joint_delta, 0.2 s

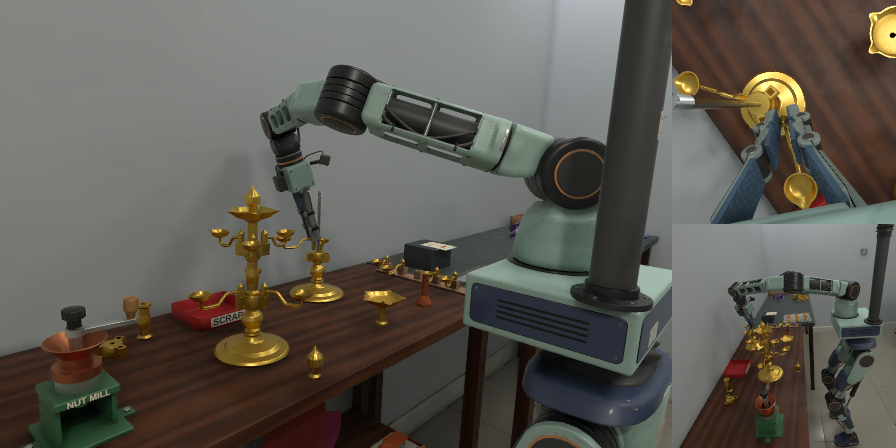R joints -37 72 -74 68 48 81 88, 621 -34 177, -11 -32 -94, -93 37 -2, 11. Torso joints 397. Base. Camera -216 786 413, 67 -72 -18, -73 -68 3

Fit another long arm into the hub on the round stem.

R526506507459503509514489 B500500500
